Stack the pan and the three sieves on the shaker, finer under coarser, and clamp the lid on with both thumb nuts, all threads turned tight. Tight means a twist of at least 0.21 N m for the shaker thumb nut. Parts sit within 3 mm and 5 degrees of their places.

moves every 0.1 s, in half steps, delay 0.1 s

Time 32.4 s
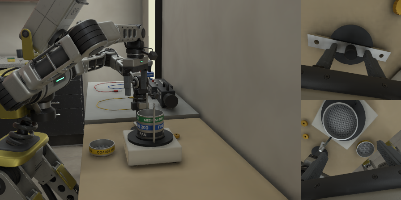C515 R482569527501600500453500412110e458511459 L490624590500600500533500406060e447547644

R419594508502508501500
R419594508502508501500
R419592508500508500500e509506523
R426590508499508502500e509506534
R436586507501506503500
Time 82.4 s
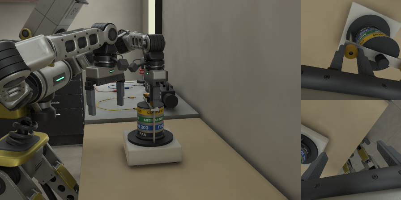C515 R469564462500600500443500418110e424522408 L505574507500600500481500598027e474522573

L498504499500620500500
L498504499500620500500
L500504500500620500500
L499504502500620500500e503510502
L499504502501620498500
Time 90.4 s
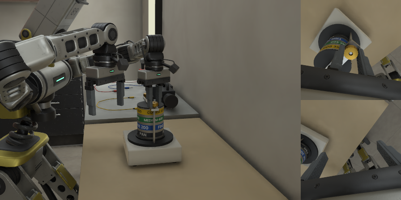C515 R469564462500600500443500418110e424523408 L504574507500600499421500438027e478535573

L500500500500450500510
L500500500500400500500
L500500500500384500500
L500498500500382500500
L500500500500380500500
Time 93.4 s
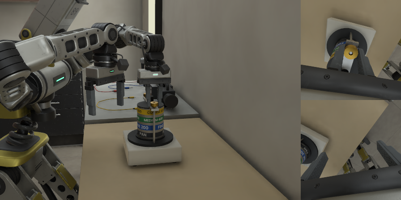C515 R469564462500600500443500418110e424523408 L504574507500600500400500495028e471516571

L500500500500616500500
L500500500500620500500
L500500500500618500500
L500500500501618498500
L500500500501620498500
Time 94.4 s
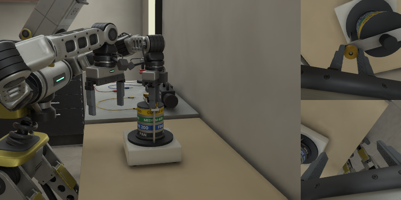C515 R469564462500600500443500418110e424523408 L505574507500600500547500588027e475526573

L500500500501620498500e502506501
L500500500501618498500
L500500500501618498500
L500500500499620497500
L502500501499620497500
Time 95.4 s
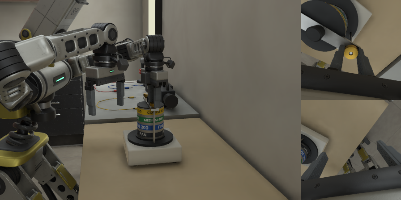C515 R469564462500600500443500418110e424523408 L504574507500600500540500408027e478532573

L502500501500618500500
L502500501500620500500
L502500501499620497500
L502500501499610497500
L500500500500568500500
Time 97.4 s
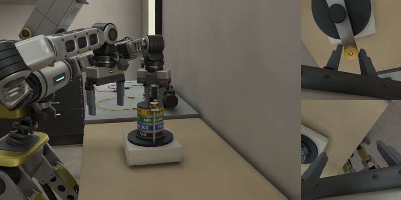C515 R469564462500600500443500418110e424522408 L504574507500600499598500479036e477531574

L500498500500382500500
L500500500500382500500
L500500500500380500500
L500500500500380500500
L500500500499382502500
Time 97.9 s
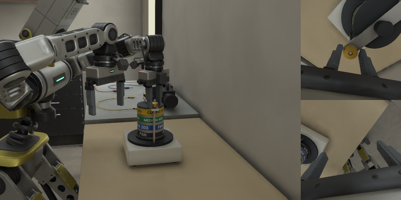C515 R469564462500600500443500418110e424523408 L504574508500600500552500586036e476526573

L500500500500382500500
L500500500500382500500
L498500499500382500500e489478498
L500500500500380500500
L500500500500380500500
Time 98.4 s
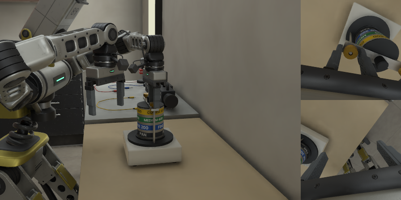C515 R469564462500600500443500418110e424523408 L504574507500600500455500590036e474522573

L500500500499382502500
L500500500497382501500
L500500500500382500500
L500500500500390500500
L500500500500430500500
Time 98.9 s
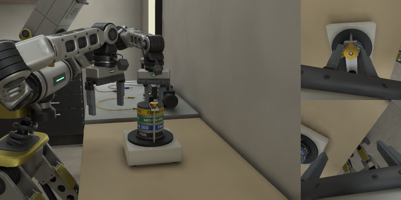C515 R469564462500600500443500418110e424523408 L504574507500600500400500500036e471517572

L500500500500484500463
L500500500500546500500
L500500500500594500500
L500500500500616500500
L500500500500620500500
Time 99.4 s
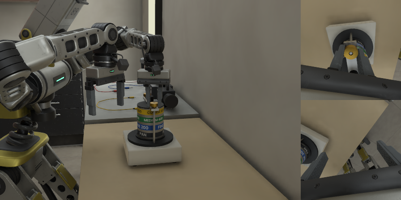C515 R469564462500600500443500418110e424523408 L504574507500600499403501526027e472518572

L500500500501618498500
L500500500501618498500
L500500500501620498500
L500500500501620498500
L500500500501618498500
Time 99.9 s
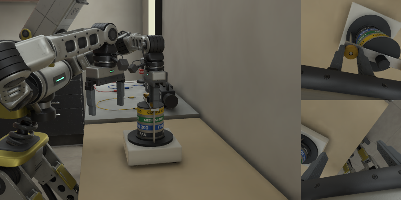C515 R469564462500600500443500418110e424523408 L505574507500600499493501600027e475524573

L500500500500618500500e503508502
L500500500500620500500
L500500500501620498500
L500500500501618498500
L500500500501618498500
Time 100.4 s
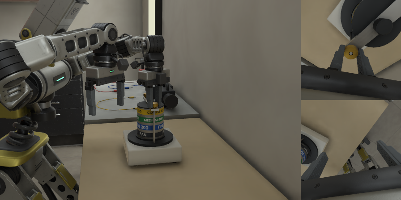C515 R469564462500600500443500418110e424523408 L504574507500600499587500550027e476528574

L500500500501620498500
L500500500501620498500
L502500501499618497500
L502500501499618497500
L502500501499620497500
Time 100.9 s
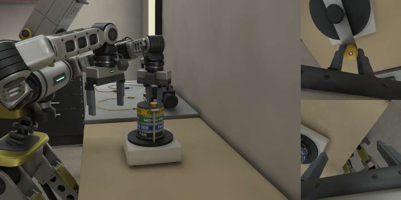C515 R469564462500600500443500418110e424523408 L504574507500600500588500453027e477531573

L502500501499620497500
L502500501499618497500
L502500501499618497500
L502500501499618497500
L502500501498620499500
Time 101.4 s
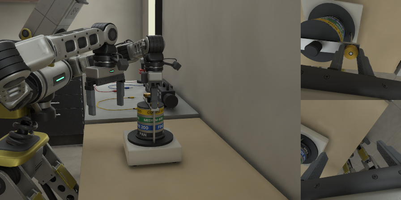C515 R469564462500600500443500418110e424522408 L504575507500600500485500401027e478534573

L502500501500620500500
L502500501500610500500
L500500500500568500500
L500500500500524500500
hold
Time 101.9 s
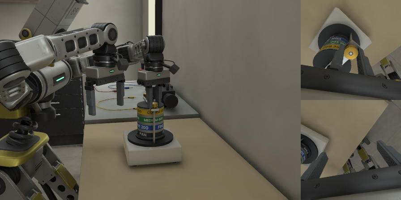C515 R469564462500600500443500418110e424522408 L504575507500600500422500438027e478536573

hold
L500500500500452500510
L500500500500404500509
L500500500500386500500e496486502
L500500500500386500500
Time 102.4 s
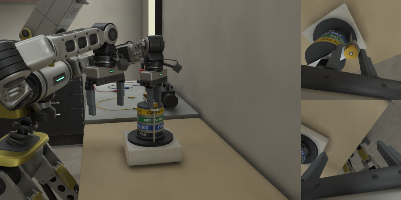C515 R469564462500600500443500418110e424522408 L504575507500600500457500410036e478535573

L500498500500384500500
L500500500497384501500
L500500500497386501500
L500500500499386502500
L500500500500384500500
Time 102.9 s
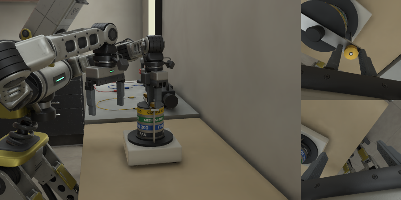C515 R469564462500600500443500418110e424523408 L504574508500600499560499420036e478532574

L500500500500384500500
L500500500499384502500
L500500500499384502500
L500500500500386500500
L500500500500386500500e494482498
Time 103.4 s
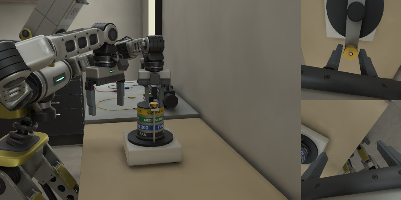C515 R469564462500600500443500418110e424523408 L505575508500600499599500516036e477530574

L500500500500384500500
L500500500500384500500
L500500500499386502500
L500500500499386502500
L500500500500384500500
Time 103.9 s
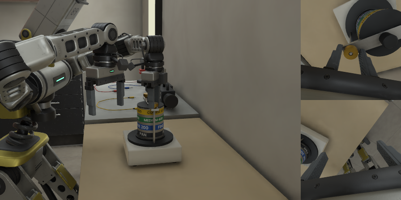C515 R469564462500600500443500418110e424523408 L505575508500600499532501595036e476526574

L500500500500384500500
L500500500500384500500
L500498500500386500500e490478496
L498500499499386502500
L500500500499384502500
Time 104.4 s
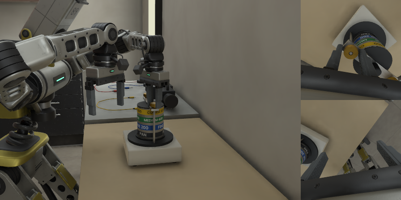C515 R469564462500600500443500418110e424523408 L505574508500600500431501573036e474522573

L500500500500384500500
L500500500500392500500
L500500500500434500500
L500500500500478500486
L500500500500496500500
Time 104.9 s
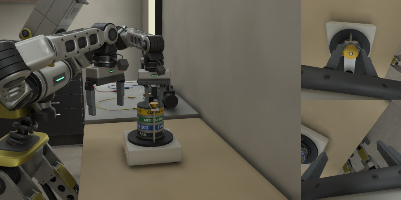C515 R469564462500600500443500418110e424523408 L504574507501600500400500497034e472517572

hold
hold
L500500500500510500493
L500500500500548500504
L500500500500590500500
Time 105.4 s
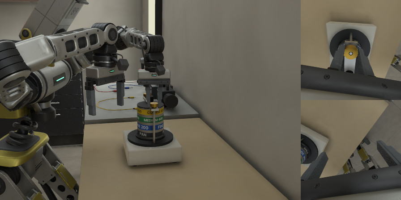C515 R469564462500600500443500418110e424523408 L504574507500600500400500504027e472517572

L500500500500610500500
L500500500500614500500
L500500500501614498500
L500500500501614498500
L500500500500614500500
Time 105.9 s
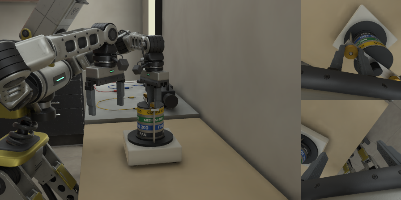C515 R469564462500600500443500418110e424523408 L505575507500600500461500592027e474523573

L500500500500612500500
L500500500500612500500
L500500500500614500500
L500500500500614500500
L500500500501614498500e502506501
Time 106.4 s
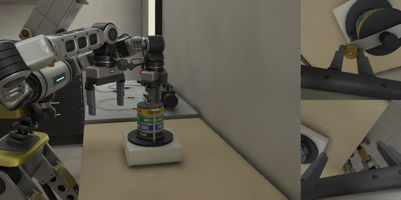C515 R469564462500600500443500418110e424523408 L504575507500600499554500584027e476527574

L500500500501614498500
L500500500501614498500
L500500500500614500500
L500500500501614498500
L500500500501614498500
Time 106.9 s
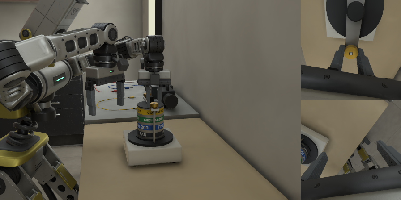C515 R469564462500600500443500418110e424523408 L504575507500600499600500493027e477530574

L500500500501614498500
L500500500500614500500
L500500500500612500500
L500500500498600499500
L500500500498590499500
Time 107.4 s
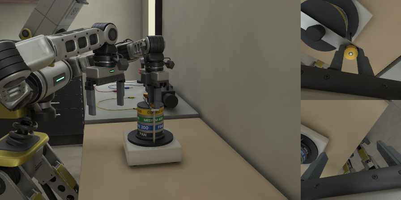C515 R469564462500600500443500418110e424523408 L505575507500600500545500411028e478533573

L500500500501584498500
L500500500501580498500
L500500500500578500500
L500502500500580500500
L500502500500582500490
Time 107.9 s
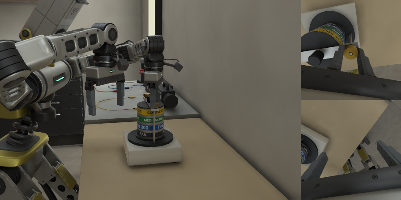C515 R469564462500600500443500418110e424523408 L505575507500600500471500404028e478534573

L499502502500582500500
L499500502500580500504
L500500500500576500500
L500500500500548500500
L500500500500518500500
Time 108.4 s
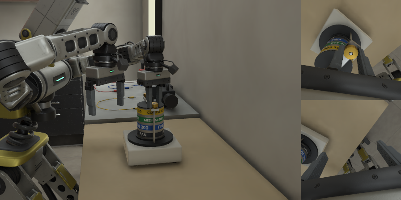C515 R469564462500600500443500418110e424523408 L504575507500600500416500445028e479536573

hold
hold
hold
hold
L500500500500500500523
hold
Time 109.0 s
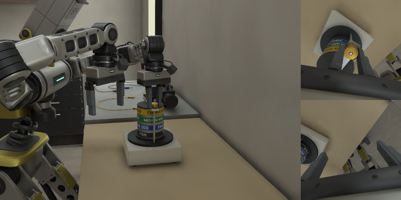C515 R469564462500600500443500418110e424523408 L504575507500600500414500448028e479536573

hold
hold
L500492500500496500500
L500478500500490500500
L500462504500474500500
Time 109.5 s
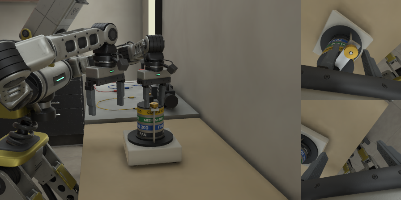C515 R469564462500600500443500418110e424523408 L504573507500600500415500447050e478536573

L498456511500452500500
L497460519500434500500e490464515
L496476526500422500500e489460529
L495486530500416500500e492472535
L495490530499414502500e495484535
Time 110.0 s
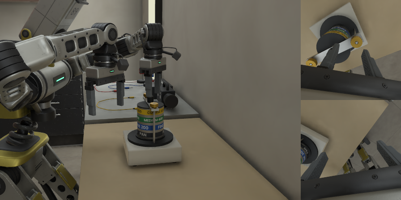C515 R469564462500600500443500418110e424523408 L504564512501600500456500410050e476527576

L495490530499414502500e494486532
L495490530500414500500
L493490529500414500500
L493490529500414500500
L495490530500414500500
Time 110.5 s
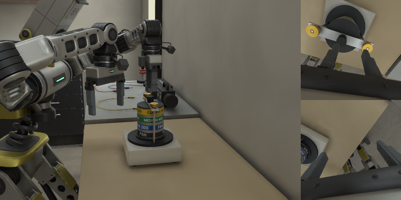C515 R469564462500600500443500418110e424523408 L502561521501600500543499410050e474522586

L496490528499414502500
L494488527499414502500
L495490530500414500500e486478529
L495490530500414500500e484476528
L493488529500414500500e483480527
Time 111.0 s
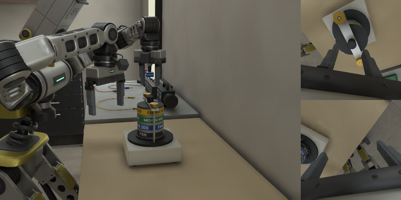C515 R469564462500600500443500418110e424523408 L501559528501600500592499462050e472519592

L493490529499414502500e484482525
L495490530499416502500
L495490530500414500500
L493490529500414500500
L496488528500414500500
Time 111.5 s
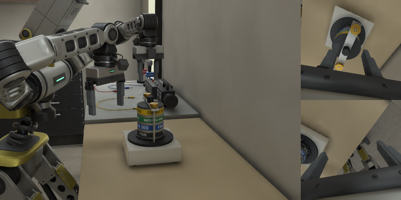C515 R469564462500600500443500418110e424523408 L499556537501600499591500541050e467514600

L495488530500414500500
L494494527500414500500e478480519
L495500523499416502500e479480515
L498510515499416502500
L500522507500414500500
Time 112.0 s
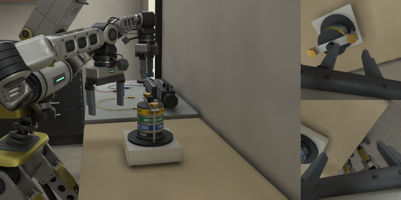C515 R469564462500600500443500418110e424523408 L498554544500600499533501594050e462509605

L500526500500426500500
L501520498500446500500
L500512500500466500500
hold
hold
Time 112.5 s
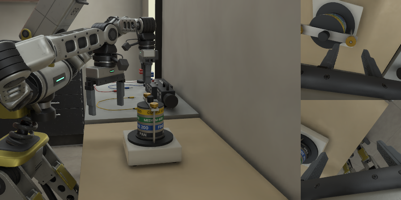C515 R469564462500600500443500418110e424523408 L498560544501600499481501598050e460508606

hold
L501514498
L501532498
L503552499
L502562501
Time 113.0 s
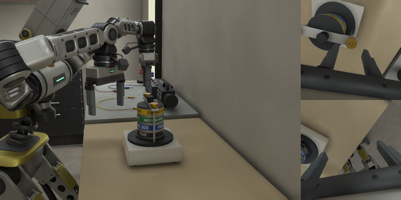C515 R469564462500600500443500418110e424523408 L498566544501600499482501598050e462510607

L500554500e509512501
L500538500
L500518500500500500500
L500506500499500502473
hold
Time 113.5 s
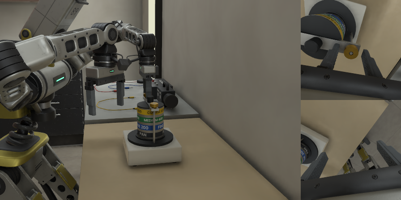C515 R469564462500600500443500418110e424523408 L498575544501600499482501598047e463512607

hold
L500498500500500500493
L500498500500506500500
L500498500501544498500
L501500498501584498504
L500500500500602500500
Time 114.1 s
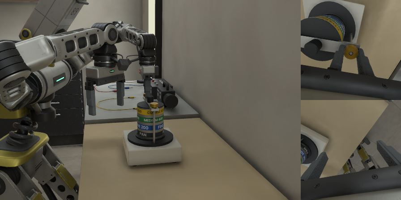C515 R469564462500600500443500418110e424523408 L498575544501600500504500600027e465514608

L500500500500604500500e508518505
L500500500500606500500
L500500500500606500500
L500500500500606500500
L500500500500606500500
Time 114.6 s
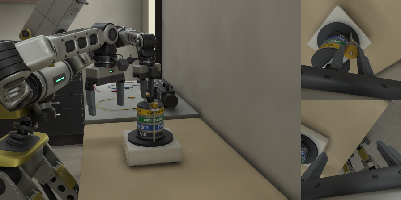C515 R469564462500600500443500418110e424523408 L498575544500600499585500552027e467520609

L502500501501608498500e507516504
L502500501501606498500
L502500501501596498500
L502500501500586500500
L502500501500582500500e503510502
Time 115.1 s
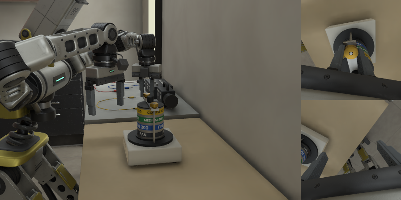C515 R469564462500600500443500418110e424523408 L498575544500600500595500470028e469524610

L503500499498582499500
L501500498499580497500
L501500498501580498500
L501500498500582500500e503508499
L501500498500580500500
